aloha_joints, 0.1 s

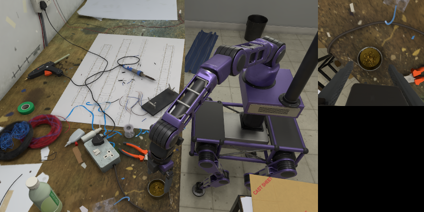R joints -50 65 13 42 -14 69 12, 437 572 74, 6 6 -100, 73 -68 0, 79. Torso joints 82. Camera 379 970 860, 9 -69 -72, -99 -13 0
[-0.864, 1.141, 0.233, 0.729, -0.243, 1.206, 0.215, 0.98, 0.082]

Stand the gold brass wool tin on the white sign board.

[-0.861, 1.155, 0.235, 0.729, -0.240, 1.192, 0.212, 0.98, 0.083]
